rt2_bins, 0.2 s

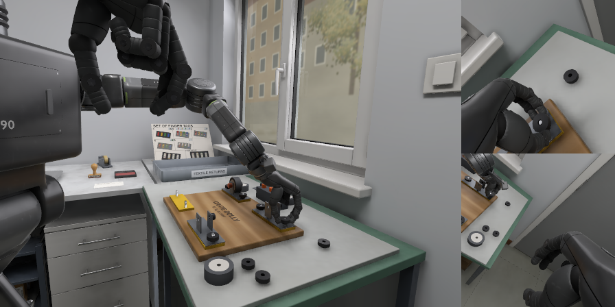R 416 -158 347, 0 0 -100, 82 58 0, 37, tips 15 21 124, 24 72 125, 6 73 125, -10 40 66, -22 39 59. L 585 262 61, 2 0 -100, -89 -46 -2, 21, tips 15 -29 124, 24 -65 125, 6 -65 125, -10 -43 56, -22 -42 51. Base. Camera 567 -385 335, -20 97 -15, 98 21 2

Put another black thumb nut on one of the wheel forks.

0 128 128 128 128 128 128 157 128 128 128 128 128 128 128 128 128 128 128 128 128 128 128 128 128 128 127 126 119 238 128 128 128 128 128 128 128 128 128 128 128 128 128 128 128 128 128 128
